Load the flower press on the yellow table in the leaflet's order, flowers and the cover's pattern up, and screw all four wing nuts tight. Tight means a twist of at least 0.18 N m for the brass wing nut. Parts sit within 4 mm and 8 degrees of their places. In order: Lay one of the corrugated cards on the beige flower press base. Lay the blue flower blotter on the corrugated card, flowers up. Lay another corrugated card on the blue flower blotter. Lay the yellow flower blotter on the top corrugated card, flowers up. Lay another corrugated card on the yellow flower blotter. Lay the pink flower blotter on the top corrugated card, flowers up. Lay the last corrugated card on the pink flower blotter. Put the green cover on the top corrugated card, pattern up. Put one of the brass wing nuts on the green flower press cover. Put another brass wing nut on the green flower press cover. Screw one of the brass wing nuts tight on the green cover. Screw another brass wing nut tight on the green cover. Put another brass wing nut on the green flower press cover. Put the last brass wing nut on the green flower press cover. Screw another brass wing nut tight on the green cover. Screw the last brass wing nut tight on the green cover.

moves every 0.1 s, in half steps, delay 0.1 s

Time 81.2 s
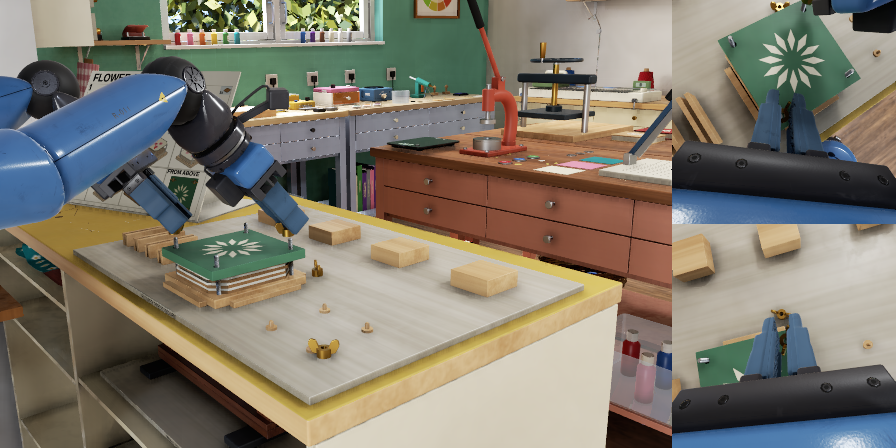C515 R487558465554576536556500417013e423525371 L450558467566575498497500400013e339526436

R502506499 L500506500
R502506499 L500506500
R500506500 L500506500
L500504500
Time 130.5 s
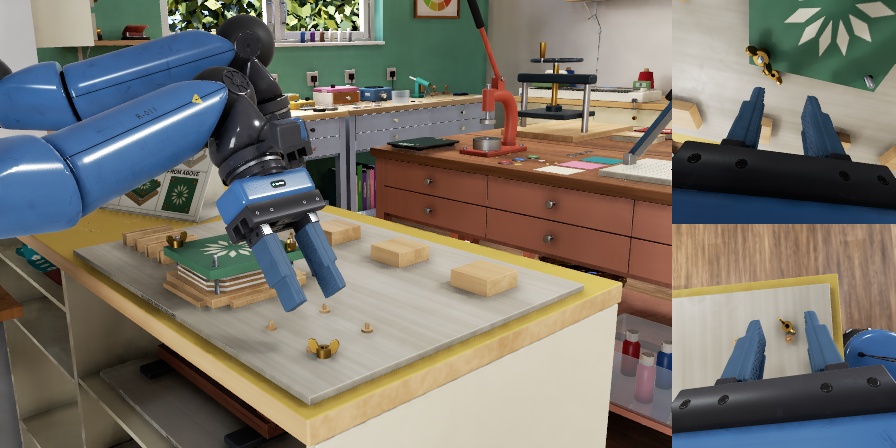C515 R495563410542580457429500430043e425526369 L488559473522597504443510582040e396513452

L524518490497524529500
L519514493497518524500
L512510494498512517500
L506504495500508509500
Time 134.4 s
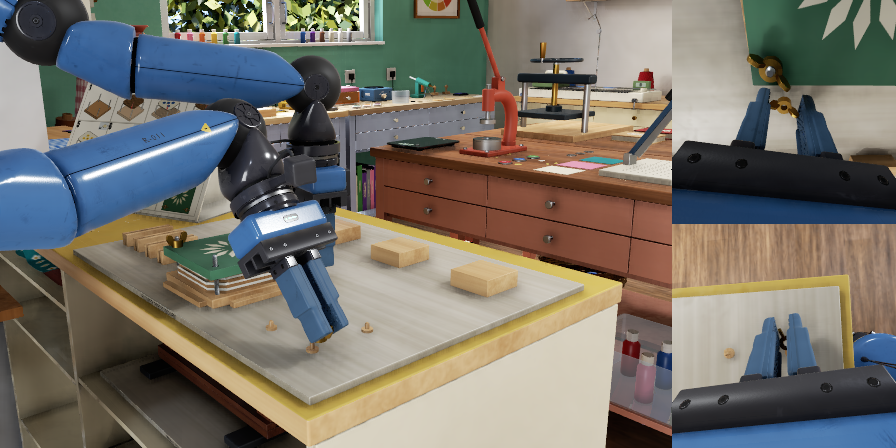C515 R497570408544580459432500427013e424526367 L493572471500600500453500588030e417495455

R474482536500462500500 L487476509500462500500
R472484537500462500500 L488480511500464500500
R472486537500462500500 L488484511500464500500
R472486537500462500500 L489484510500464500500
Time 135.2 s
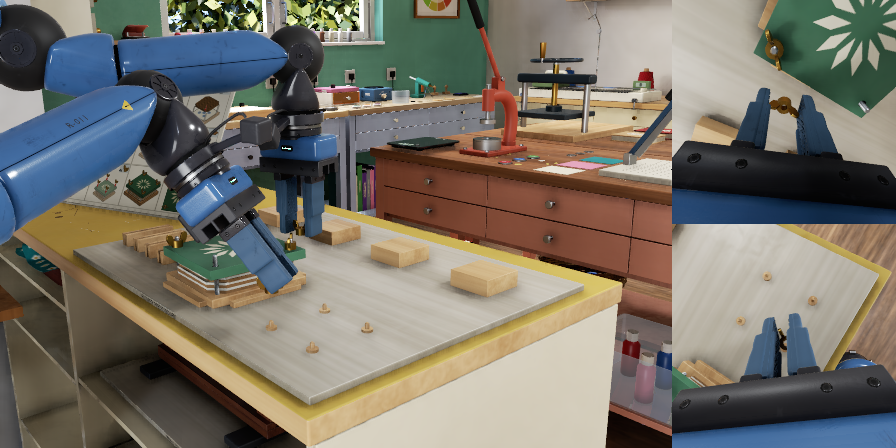C515 R485563425560580492487500401013e417527357 L487563476500600500412501547030e409502456

R470488538500462500500 L488492506500464500500
R470488538501462502500 L488492506500464500500
R469488536503462501500 L488494506500464500500
R468488537502462499500 L488496506500464500500
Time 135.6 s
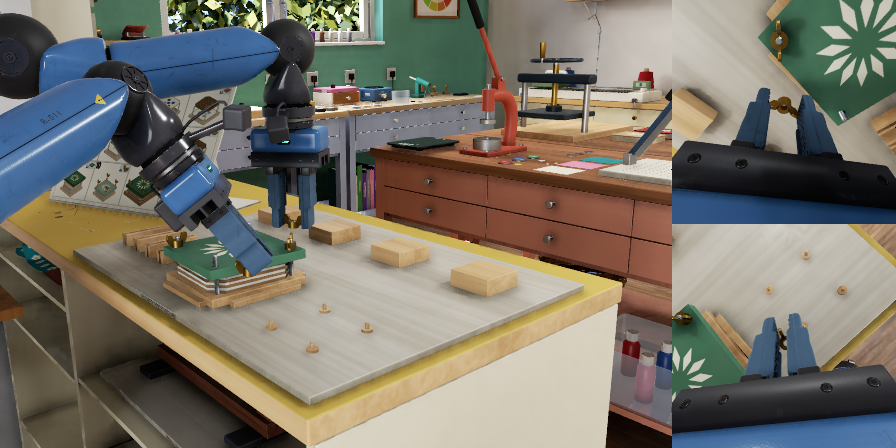C515 R479560433560580507512499401013e416527355 L485562477500600500403500523030e408504456

R468488537500462500500 L488496506500464500500
R466490538500462500500 L487496505500464500500
R468490537500462500500 L487496505500464500500
R468492537500462500500 L487498505500462500500
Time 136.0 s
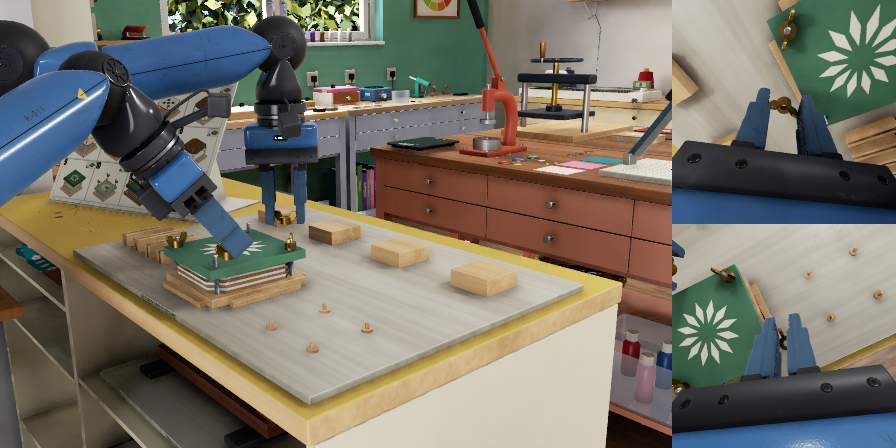C515 R471558442555580526544500410013e415527352 L482561479501600500400501492030e404506456

R470496534500464500500 L488496504500462500500
R482504521501478502500 L487496505498464501500
R493510508501492502500 L485498506498464501500
R498508501 L485498506500464500500
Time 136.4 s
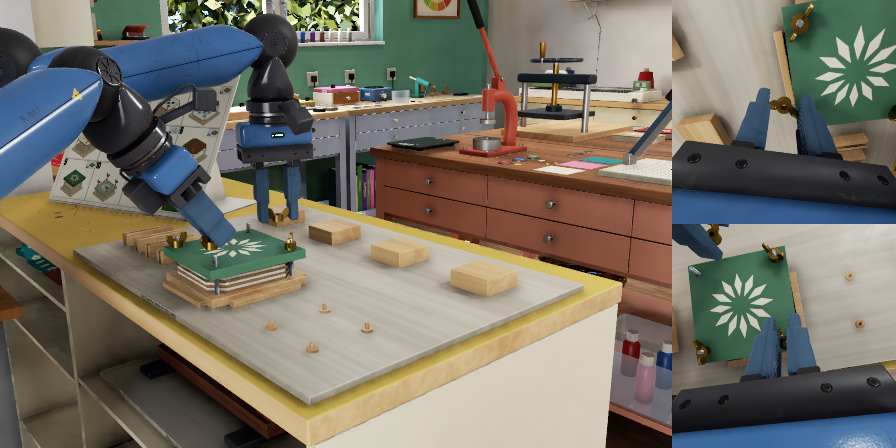C515 R466557448548580537561500421013e415527352 L479560480500600500406500467030e403507457

L485496506501464502500
L485496506501464502500
L485494506500464500500
L483494507500464500500
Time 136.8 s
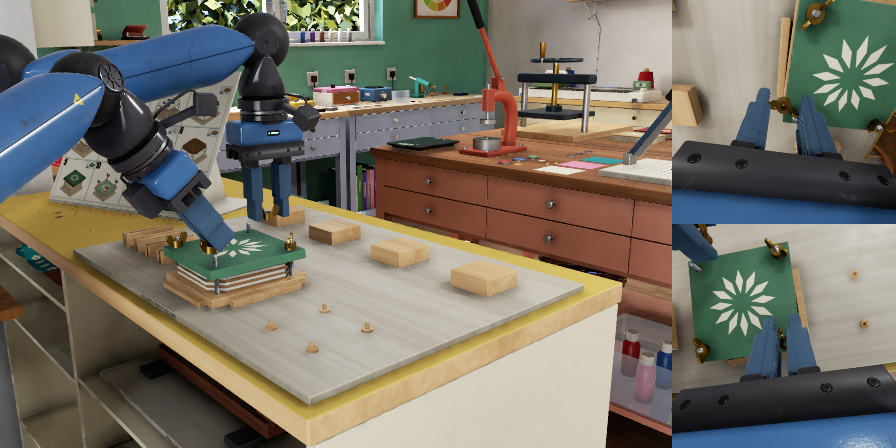C515 R465558448547580537562500421013e415527351 L476559481500600500418500442030e400509457

L481494507500464500500
L481496507500464500500
L481496507500464500500
L480498506500464500500
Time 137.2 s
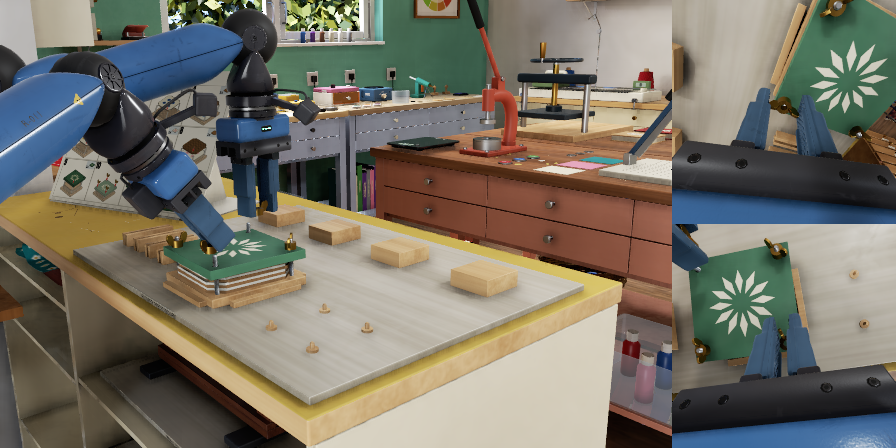C515 R466558448547580537562500421013e415527351 L472558482500600500438500422030e397511457

L480502506500466500500
L488508504500480500500
L496512502500494500500
L500508500
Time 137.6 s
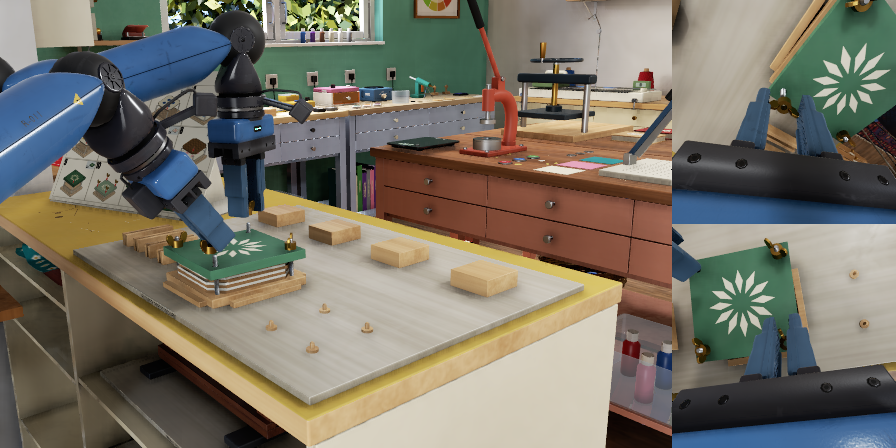C515 R465558448547580537562500421013e415527351 L468559484500600500457500410030e394513457

L500504500
hold
hold
R500500500 L500500500
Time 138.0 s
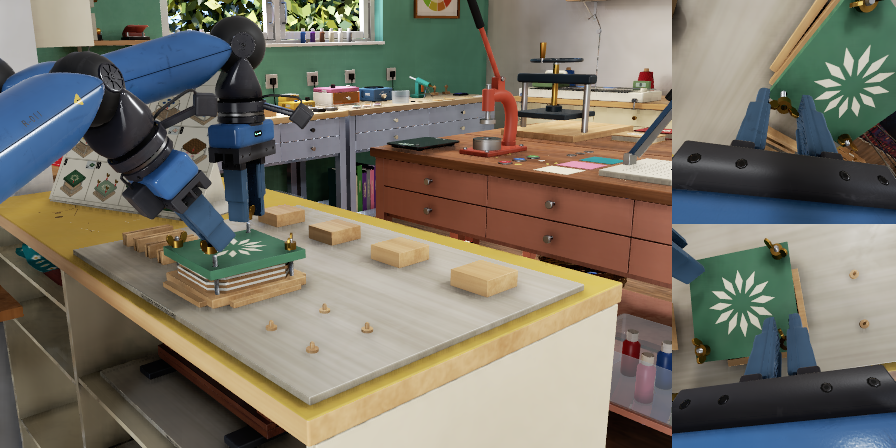C515 R466558448547580537562500421013e415527351 L469560484500600500457500410030e394513457

R503502501 L500502500501500502500
R505504502 L501504502
R505504502 L501506502
R503504501 L501506502
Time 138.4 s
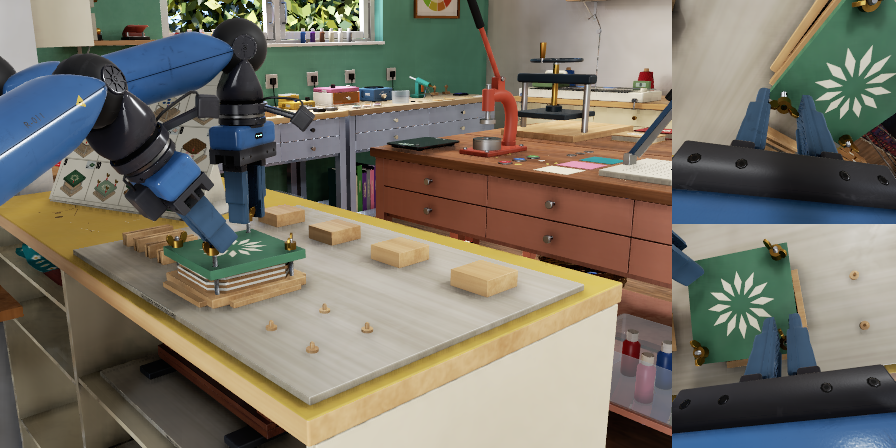C515 R466559448547580537562500421013e415527352 L469561484499600500457500410030e394513457

R500506500 L500506500
L499504498
R497502499 L499502498
hold
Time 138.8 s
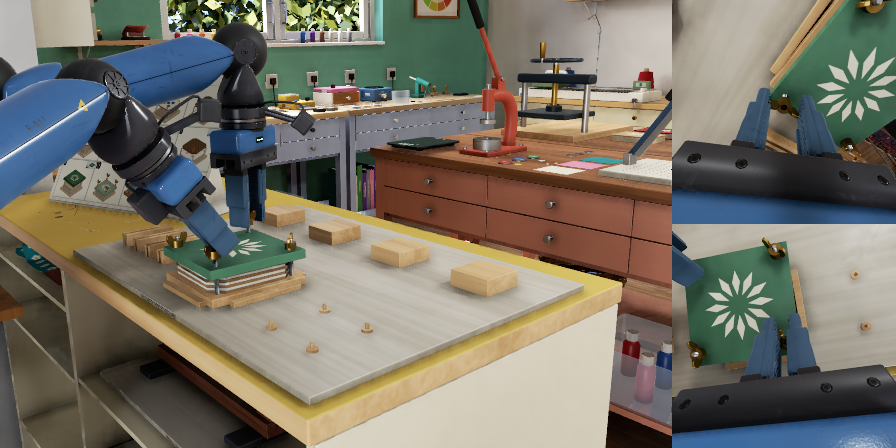C515 R466560449547580537562500421013e415527352 L469562484500600500457500410030e394513457

L500500500
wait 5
L497498499
hold
hold
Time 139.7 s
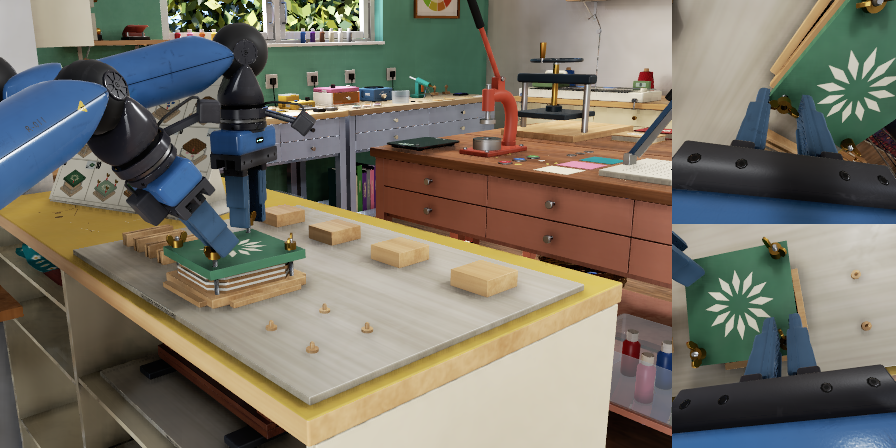C515 R466560449547580537562500421013e415527351 L469562484500600500457500410030e394513457

R500502500 L498502501
R499506498 L498506501
R499506498 L497508499
R499506498500500500528 L497506499501498502514
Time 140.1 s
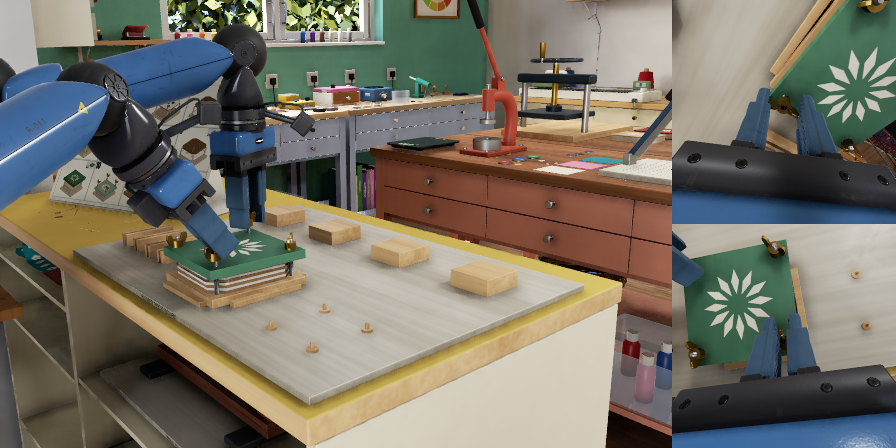C515 R466561448547580537562500421013e415527351 L469563484500600500457500410030e394513457

L500502500503500501511
R499502498 L500500500502500499500
hold
hold
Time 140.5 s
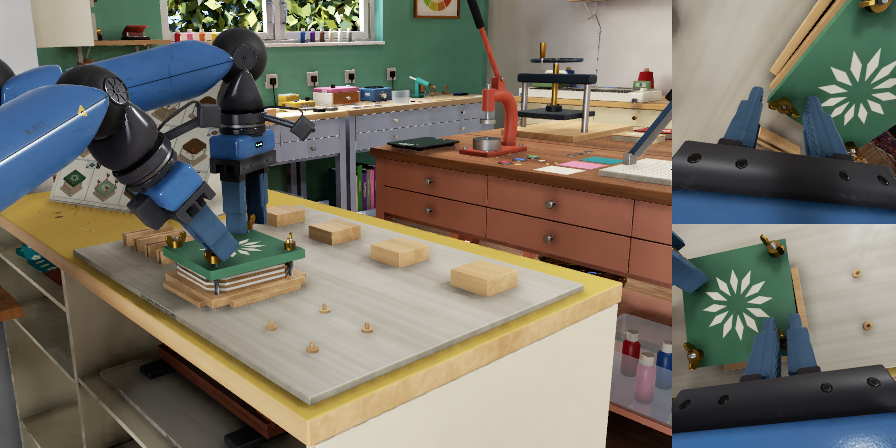C515 R466562448547580537562500421020e415527351 L468564484499600501458501409044e394513456

hold
R500500500498500501500
R500500500496498505500 L500498500500492500500
R497500499489496510500 L500496500500484500500
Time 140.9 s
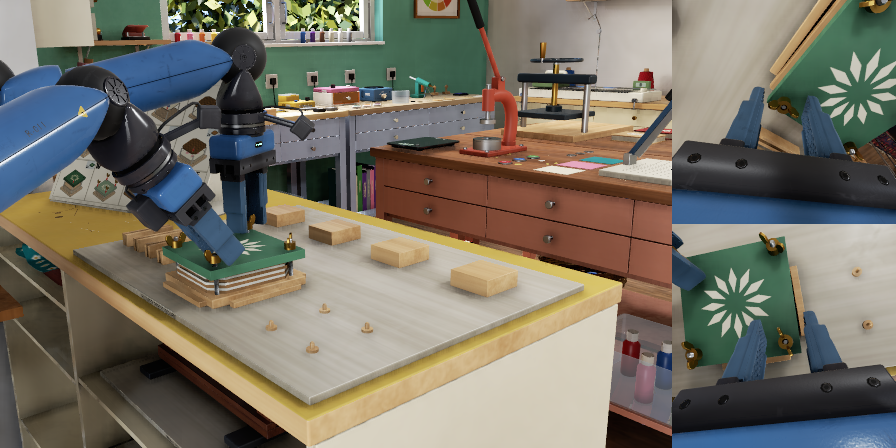C515 R466562448547580537562500421041e415527352 L468564484500600501459501409041e394513456

R495500498483492515500 L500494500500474500500
R495500498480490522500 L500494500499466498500
R494500497477490525500 L500496500499464498500
R494500497474490525500 L499498498498464501500
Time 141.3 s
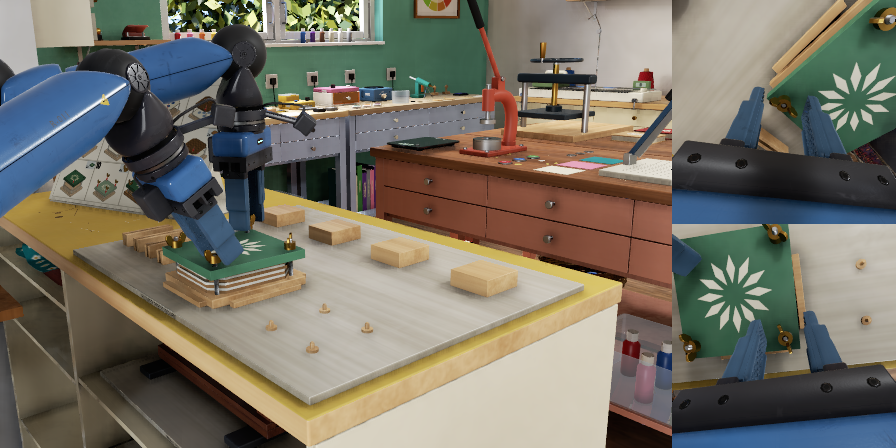C515 R466562448536589530566499425041e417527358 L468563484500600501476501403041e394513457

R494504497474490525500 L499500498498464501500
R494504497476490524500 L500502500500464500500
R495504496476490524500 L500504500500470500500
R495506494476490524500 L499502498499480498500
